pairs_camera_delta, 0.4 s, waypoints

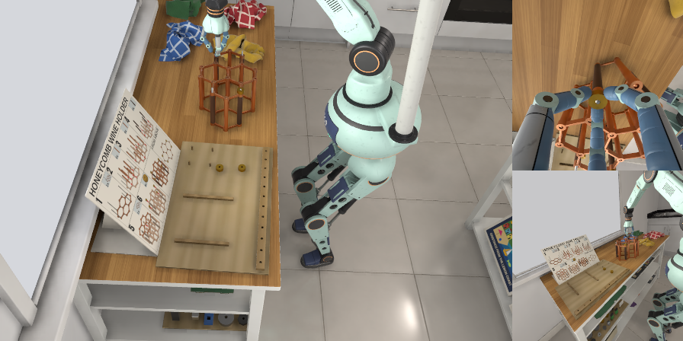R -149 -450 1750, -5 66 75, 96 25 -15, 21, tips 0 -18 146, 15 9 145, -17 9 146. Base. Camera 1189, 6 -66 -75

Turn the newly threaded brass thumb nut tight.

position x=+1 y=+0 z=+0 rotation rx=+0.9 ry=-10.5 rz=-11.9 grip=+8 thumb thumb_x=+0 thumb_y=-4 thumb_z=+0 index index_x=+3 index_y=+2 index_z=+0 middle middle_x=-3 middle_y=+2 middle_z=+0 | base forward=+0 left=+0 turn_left=+0.0
